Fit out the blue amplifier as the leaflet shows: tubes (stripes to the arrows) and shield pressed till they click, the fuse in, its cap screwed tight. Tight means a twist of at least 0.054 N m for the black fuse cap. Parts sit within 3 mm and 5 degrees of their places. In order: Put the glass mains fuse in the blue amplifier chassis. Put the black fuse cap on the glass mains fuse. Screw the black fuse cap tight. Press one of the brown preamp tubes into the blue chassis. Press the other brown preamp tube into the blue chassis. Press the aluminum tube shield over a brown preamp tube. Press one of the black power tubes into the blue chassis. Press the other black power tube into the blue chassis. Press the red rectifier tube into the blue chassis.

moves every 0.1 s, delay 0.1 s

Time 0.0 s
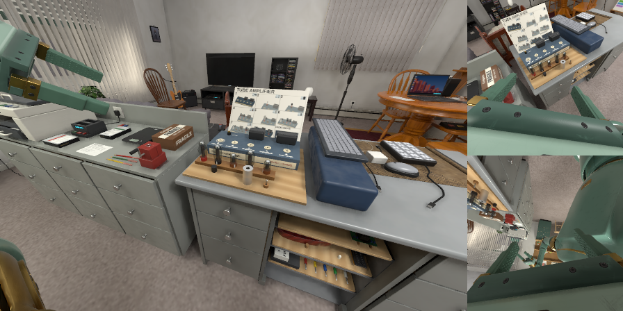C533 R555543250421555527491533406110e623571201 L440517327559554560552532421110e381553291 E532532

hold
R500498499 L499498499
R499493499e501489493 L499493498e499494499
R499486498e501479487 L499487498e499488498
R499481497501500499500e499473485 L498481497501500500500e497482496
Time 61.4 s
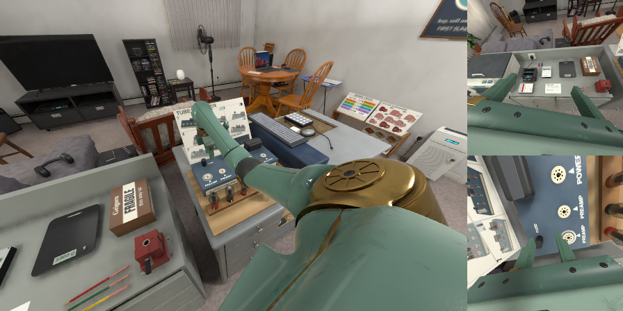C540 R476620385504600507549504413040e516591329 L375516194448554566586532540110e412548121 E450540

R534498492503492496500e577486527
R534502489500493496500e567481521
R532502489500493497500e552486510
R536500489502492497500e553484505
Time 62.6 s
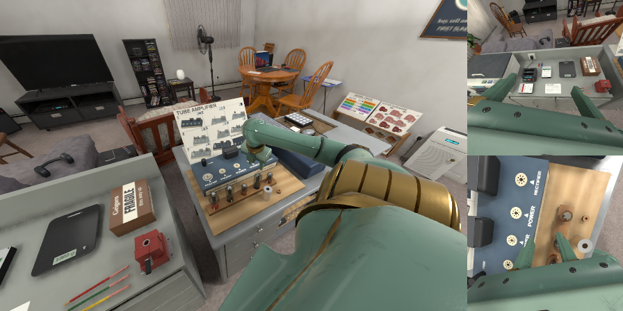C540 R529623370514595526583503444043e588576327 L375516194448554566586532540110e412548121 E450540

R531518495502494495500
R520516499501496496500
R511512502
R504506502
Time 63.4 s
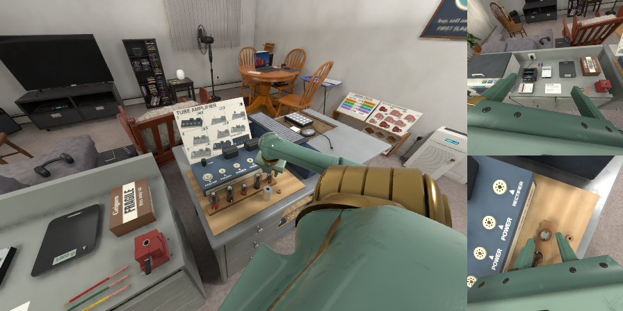C540 R543631369517593531588499453043e595583314 L375516194448554566586532540110e412547121 E450540

R500501500
R500503500
R501506501500500501497
R503511503
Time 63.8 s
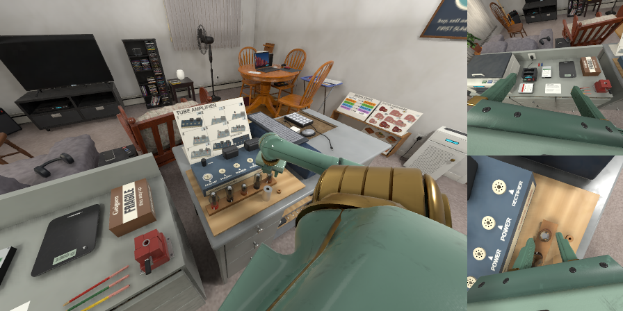C540 R544632369517594531588499453043e595584313 L375516194448554566586532540110e412547121 E450540

R504516504500500502500
R504516505
R503513504
R501509503
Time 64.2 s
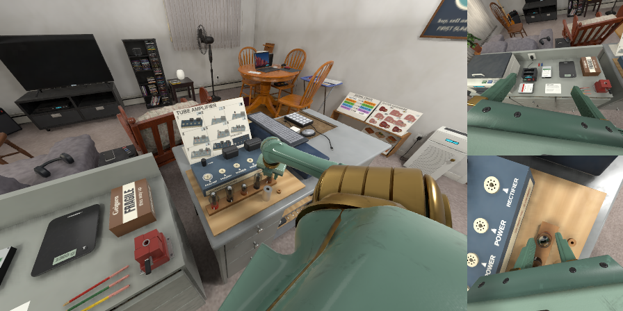C540 R545639370516594531588501453040e594587311 L375516194448554566586532540110e412547121 E450540

R501505502
R501502501
hold
hold
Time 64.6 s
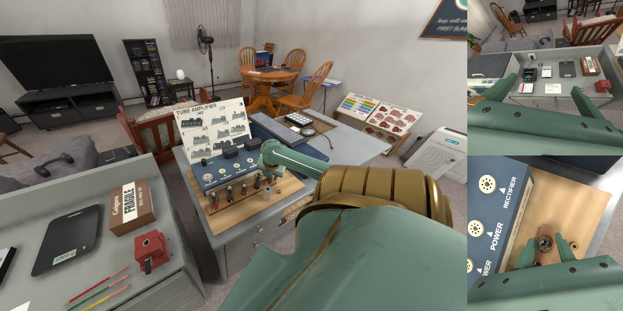C540 R545641371516594531588501453040e594588311 L375516194448554566586532540110e412547121 E450540

R500500500500500500460
hold
hold
hold
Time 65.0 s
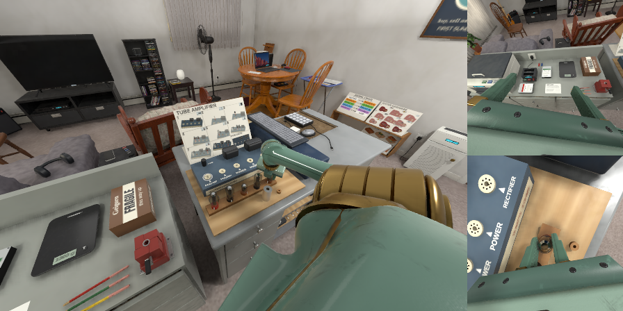C540 R545641371516594531588501453026e594588311 L375516194448554566586532540110e412547121 E450540

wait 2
R500497500
R500493499
R500487498500499500500
R499479498499497500500
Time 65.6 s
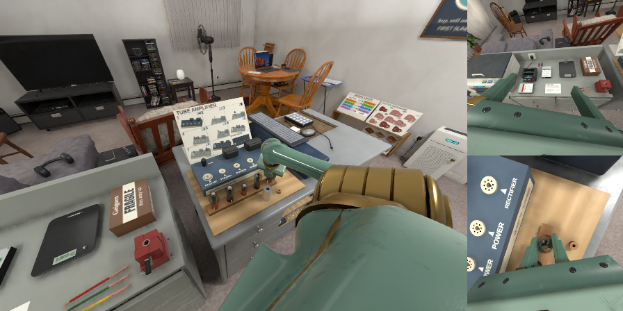C540 R545638371515594531589501454026e595587311 L375516194448554566586532540110e412547121 E450540

R498469496498493500500
R496461494498489500500
R492456493498486500500
R487456494498484500500e503481512
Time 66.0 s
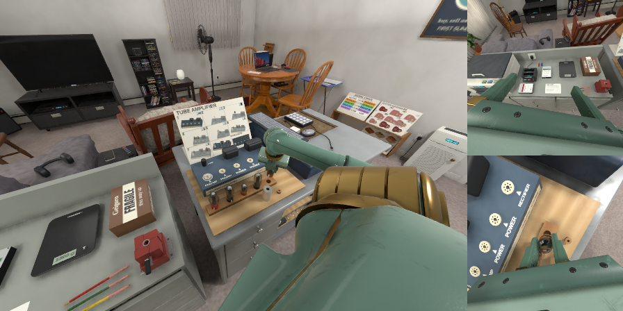C540 R543623369510595531594500467026e598580314 L375516194448554566586532541110e412547121 E450540

R478462496498483500500e496480519
R467470499498483500500
R457478502498483501500
R452483504499483501500
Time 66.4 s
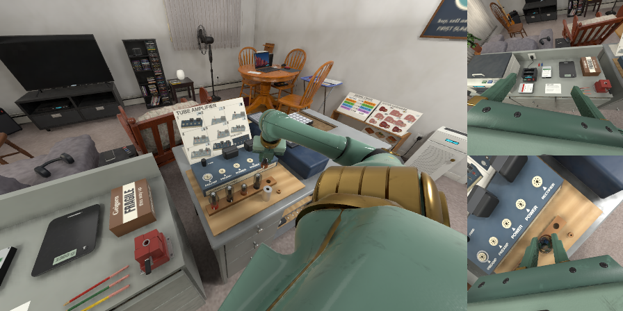C540 R530610368503595530600500491026e594569324 L375516194448554566586532541110e412548121 E450540

R458487504499486501500
R468490503500490501500
R473492503500491502500
R474492504500491502500e474418516
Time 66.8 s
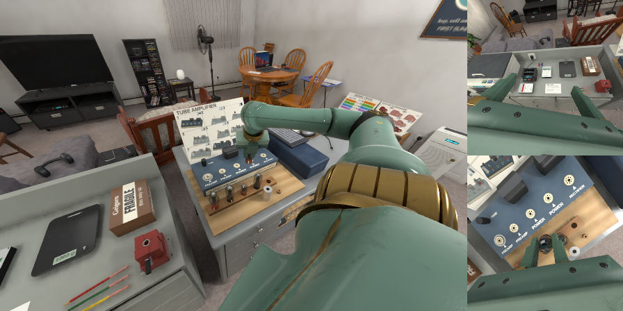C540 R515606369498596529600500508026e586545336 L375516194448554566586532541110e412547121 E450540

R465489506500489502500
R452488505500484502500
R449493505501482502500
R456500506501482502500
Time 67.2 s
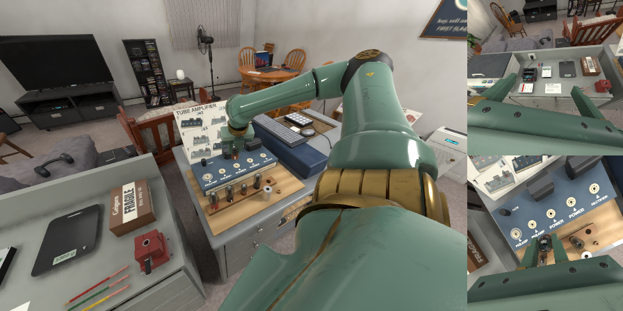C540 R501603371492596528597500525026e573524341 L375516194448554566586532541110e412547121 E450540

R468513509502482502500
R479526512502483502500
R488537513503484502500
R495541512503486502500
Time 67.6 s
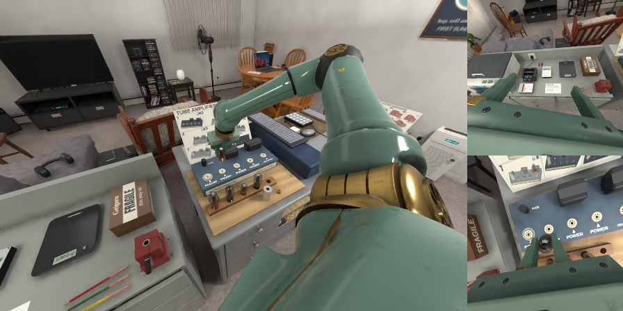C540 R489610375484595527588501548026e560522345 L375516194448554566586532541110e412547121 E450540

R499537510502489501500
R500529507502492501500e495518505
R500519504
R501511501
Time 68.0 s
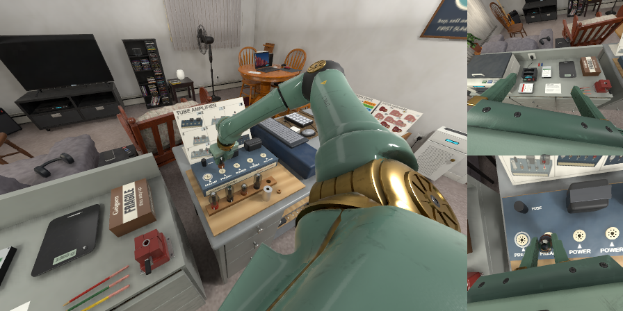C540 R488625378479594527580501560026e555530348 L375516194448554566586532540110e412547121 E450540

hold
R501501500
hold
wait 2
R501502501499496499500
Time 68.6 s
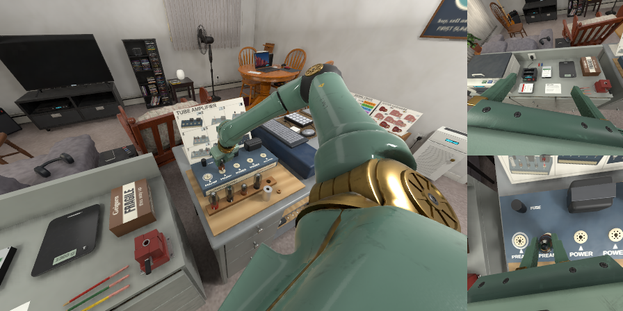C540 R488627378479594527580501560026e555531348 L375516194448554566586532540110e412547121 E450540

R502504502499492499500e498499500
R501504501499494499500e495496500
R500503501e495496500
R500503500500499500500e496497500
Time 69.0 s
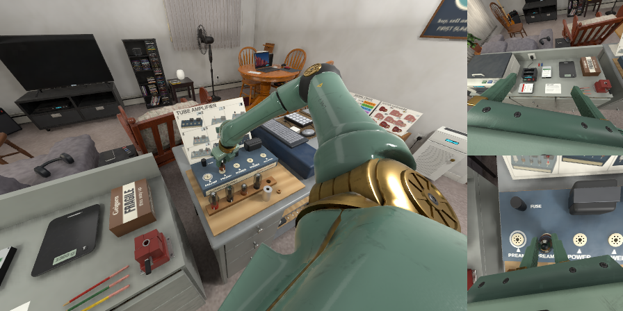C540 R488628379478594524575501566026e554530348 L375516194448554566586532540110e412548121 E450540

R501503500e499499500
R500503500
R500504500
hold
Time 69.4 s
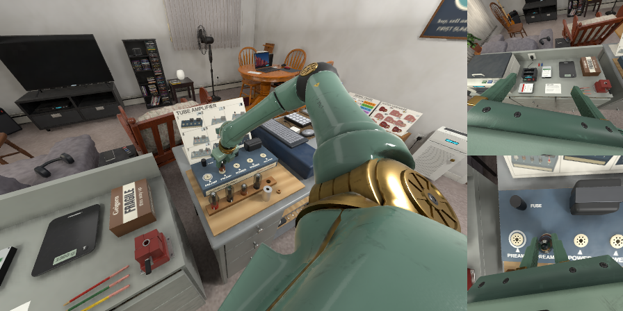C540 R488630379478594524575501566026e552530348 L375516194448554566586532541110e412548122 E450540

hold
hold
R500503500
R500507500
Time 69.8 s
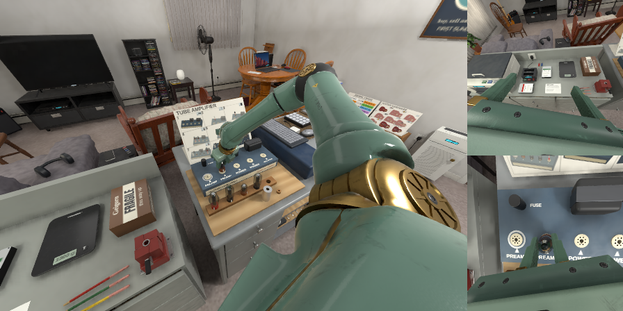C540 R488631379478595524575501566026e552531348 L375516194448554566586532540110e412548122 E450540

R500508500
R500507500e493501502
R501509501e491500502
R501511501e490501502
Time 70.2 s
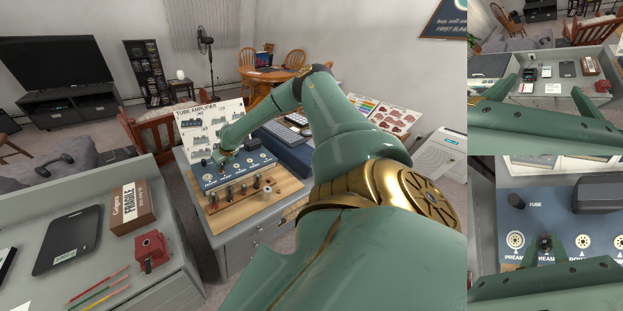C540 R488632379477594525575500566026e550531349 L375516194448554566586532541110e411548122 E450540

R500511501e492501501
hold
R501508501
R501504501
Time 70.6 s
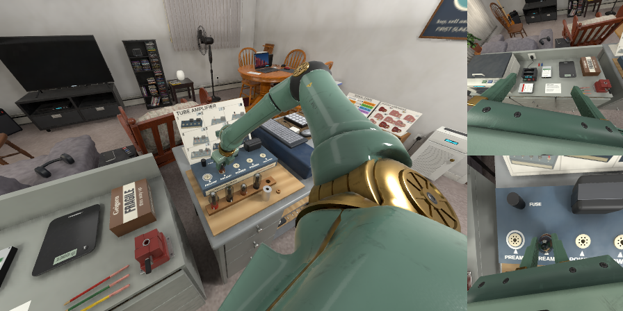C540 R488632379478594525575500566026e548530349 L375516194448554566586532541110e411548122 E450540

R500500501
R500497501
hold
R500496501
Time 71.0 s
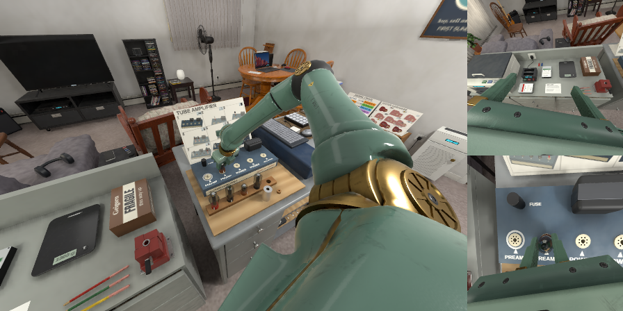C540 R489632379478594524575501566026e550529348 L375516194448554566586532540110e412548121 E450540

hold
hold
R500496501500500500518
hold
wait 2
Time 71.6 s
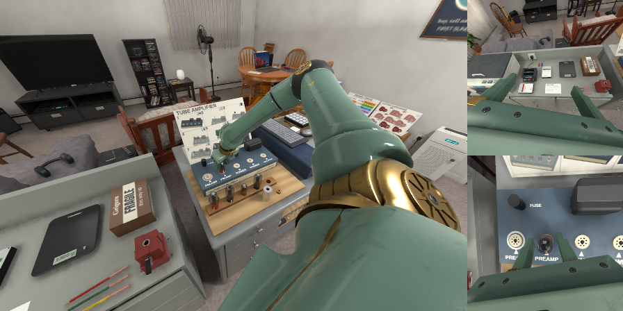C540 R488631379477594525575500566044e550529348 L375516194448554566586532540110e412548121 E450540

hold
hold
R502496498
R504490496
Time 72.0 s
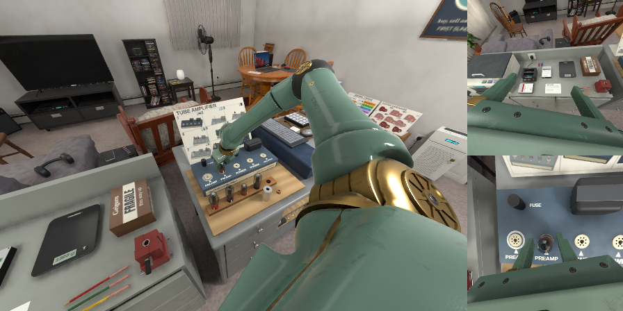C540 R488631379478594524575500566044e550529348 L375516194448554566586532540110e412548121 E450540

R509483490
R516478485
R525478477
R532481471499499499500
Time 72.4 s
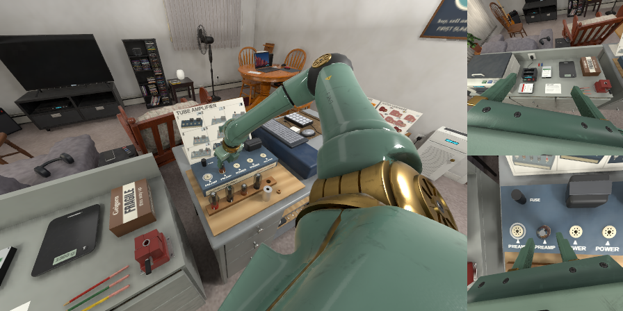C540 R495622373477594525575501567044e563525345 L375516194448554566586532540110e412548121 E450540

R535491468
R535500466500499499500e545512482
R533511467500499499500e530501485
R531518469e514493490
